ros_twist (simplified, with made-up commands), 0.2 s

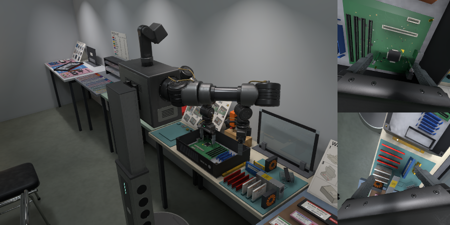R 373 -366 231, 0 0 -100, 79 61 0, 110. L 471 37 61, 1 0 -100, -3 100 0, 110. Base. Camera -601 -1277 1054, 46 78 -42, 84 -53 -7

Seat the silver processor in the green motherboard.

right_twist: {linear: {x: 0.000, y: 0.000, z: 0.000}, angular: {x: 0.00, y: 0.00, z: 0.00}}
right_gripper: {position: 0.110}
left_twist: {linear: {x: 0.001, y: -0.001, z: 0.020}, angular: {x: 0.00, y: 0.00, z: 0.00}}
left_gripper: {position: 0.110}
cmd_vel: {linear: {x: 0.000, y: 0.000}, angular: {z: 0.00}}
